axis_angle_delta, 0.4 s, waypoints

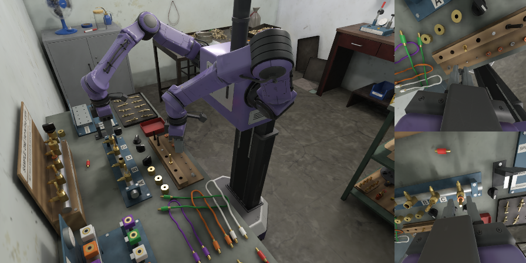R 576 -137 961, 0 0 -100, 1 -100 0, 30. L 369 110 959, 0 0 -100, -57 -82 0, 11. Base. Camera 629 733 1548, -38 -70 -61, -88 48 -1

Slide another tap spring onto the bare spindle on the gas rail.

right position: -7.9 1.1 2.8
left position: 8.8 -7.1 5.8; rotation: 0.01 0.02 1.00 15.1; gripper: 0.0
